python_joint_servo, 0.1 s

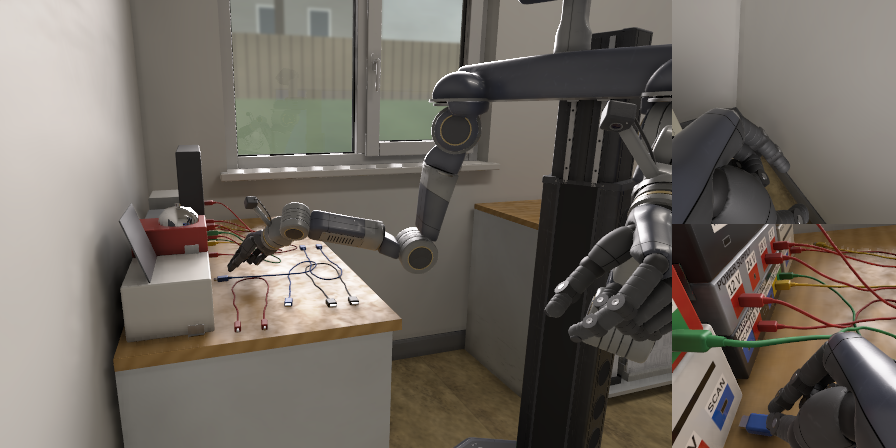R joints 56 19 -26 85 -34 -65 109, 451 -601 800, 59 -35 -72, -48 -87 3, 0, tips 14 38 125, 18 50 125, 6 43 72, -10 41 65, -21 39 58. L joints -1 27 20 122 4 -91 47, 526 265 995, 56 -47 -68, -65 -76 -1, 18, tips 15 -24 124, 15 -71 125, 6 -43 74, -10 -40 66, -21 -39 60. Torso joints 522. Base. Camera 934 437 1175, -60 -76 -23, -79 62 0
right.servo_j([0.974, 0.338, -0.447, 1.482, -0.598, -1.126, 1.910])
right.gripper.move(0.000)
right.move_thumb(0.014, 0.038, 0.125)
right.move_index(0.018, 0.050, 0.125)
right.move_middle(0.006, 0.043, 0.072)
right.move_ring(-0.010, 0.041, 0.065)
right.move_little(-0.021, 0.039, 0.058)
left.servo_j([-0.016, 0.472, 0.348, 2.121, 0.078, -1.594, 0.817])
left.gripper.move(0.018)
left.move_thumb(0.015, -0.024, 0.124)
left.move_index(0.015, -0.071, 0.125)
left.move_middle(0.006, -0.043, 0.074)
left.move_ring(-0.010, -0.040, 0.066)
left.move_little(-0.021, -0.039, 0.060)
torso.move(0.522)
base.move(0.000, 0.000, 0.000)

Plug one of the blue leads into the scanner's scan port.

right.servo_j([0.978, 0.333, -0.447, 1.480, -0.597, -1.108, 1.909])
right.move_thumb(0.014, 0.042, 0.124)
right.move_index(0.018, 0.052, 0.125)
left.gripper.move(0.019)
left.move_middle(0.006, -0.044, 0.074)
left.move_ring(-0.010, -0.040, 0.065)
